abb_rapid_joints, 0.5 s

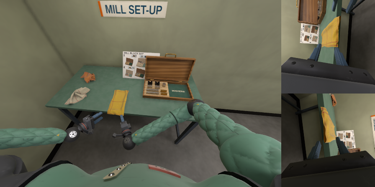R joints 56 14 -120 115 -38 -89 15, 502 180 872, 89 42 -17, 16 7 99, 50. L joints 60 84 -119 131 -74 -37 41, 491 341 923, 82 -50 -29, -25 15 -96, 44. Torso joints 827. Base. Head 3 47. Camera 139 11 1586, 68 3 -74, 5 -100 0
T_ROB_R: MoveAbsJ [56.4,14.3,-120.4,115.1,-38.1,-89.3,15.4], vmax, fine, tool0;
T_ROB_R: g_MoveTo 50.1;
T_ROB_L: MoveAbsJ [59.7,83.7,-118.9,131.0,-74.2,-37.0,40.9], vmax, fine, tool0;
T_ROB_L: g_MoveTo 44.1;
Set_torso [827.2];
Set_base [0.0,0.0,0.0];
Set_head [3.1,47.0];

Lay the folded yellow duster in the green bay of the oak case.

T_ROB_L: MoveAbsJ [55.9,77.4,-119.1,124.4,-82.5,-45.7,47.9], vmax, fine, tool0;
Set_base [-0.1,-0.2,0.0];
Set_head [3.2,46.9];
